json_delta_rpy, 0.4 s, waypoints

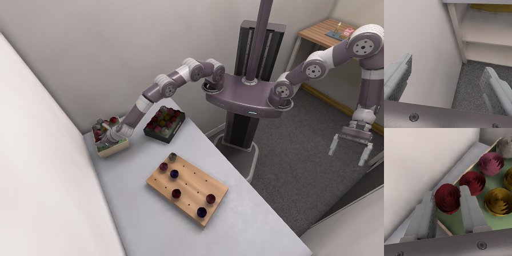R 587 -625 103, 18 -80 -58, -98 -22 -1, 33. L 304 483 176, 75 -8 -65, -40 -85 -35, 94. Base. Camera 929 93 904, -57 -29 -77, -39 92 -5

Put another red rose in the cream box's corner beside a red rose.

{"right": {"position": {"x": -0.1, "y": 0.0, "z": -10.4}, "rotation": {"roll": 0.3, "pitch": 0.7, "yaw": 0.0}, "grip": 0.33}, "left": {"position": {"x": 0.1, "y": -0.1, "z": 0.0}, "rotation": {"roll": 0.0, "pitch": -0.1, "yaw": 0.0}}}
